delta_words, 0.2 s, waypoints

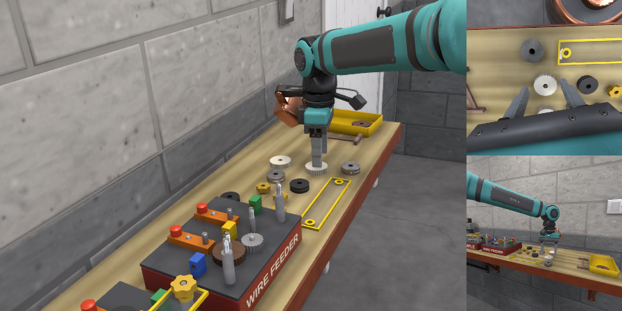R 157 430 892, 0 100 0, -33 0 -94, 62. Camera 1350, -4 42 91, 100 9 0

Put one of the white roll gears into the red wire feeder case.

R left 2 down 20 tipaway 0
